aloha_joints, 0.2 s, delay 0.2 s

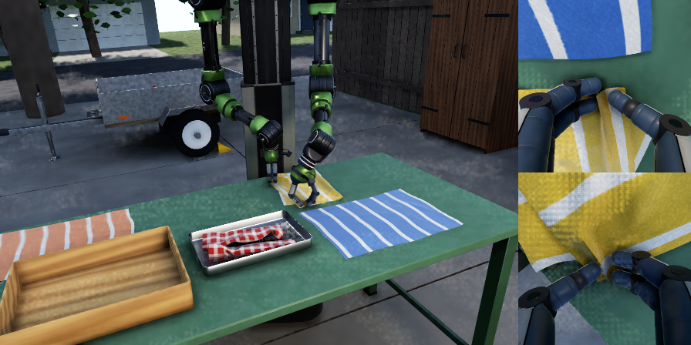R joints -44 -7 83 27 -103 45, 238 -2 14, 1 0 -100, 100 -2 1, 10, tips 0 -12 141, 12 15 143, -12 14 144. L joints -8 3 72 39 -67 95, 466 106 14, -1 4 -100, 17 -98 -4, 8, tips 0 12 141, 12 -12 144, -12 -13 143. Torso joints 797. Base. Camera 1731 -37 673, -92 -1 -39, 1 100 -5
[-0.143, 0.053, 1.252, 0.686, -1.167, 1.653, 0.06, 0.000, 0.012, 0.141, 0.012, -0.012, 0.144, -0.012, -0.013, 0.143, -0.768, -0.127, 1.441, 0.480, -1.805, 0.780, 0.08, 0.000, -0.012, 0.141, 0.012, 0.015, 0.143, -0.012, 0.014, 0.144, 0.797, 0.000, 0.000, 0.000]

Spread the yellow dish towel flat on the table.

[-0.136, 0.049, 1.254, 0.684, -1.168, 1.648, 0.00, 0.000, 0.007, 0.141, 0.012, -0.007, 0.143, -0.012, -0.008, 0.143, -0.761, -0.118, 1.427, 0.476, -1.807, 0.773, 0.00, 0.000, -0.006, 0.141, 0.012, 0.008, 0.143, -0.012, 0.007, 0.143, 0.797, 0.000, 0.000, 0.000]
